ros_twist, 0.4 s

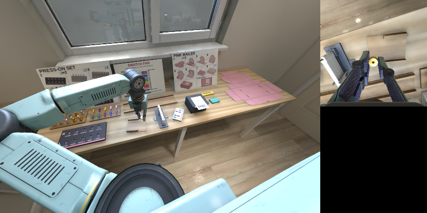R 613 -60 98, 1 0 -100, 38 93 0, 17. Base. Camera 230 -28 589, 63 -24 -74, -35 -94 0

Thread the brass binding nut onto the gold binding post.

twist: {linear: {x: -0.062, y: -0.182, z: 0.020}, angular: {x: 0.00, y: 0.01, z: 0.60}}
gripper: {position: 0.000}
cmd_vel: {linear: {x: 0.000, y: 0.000}, angular: {z: 0.000}}
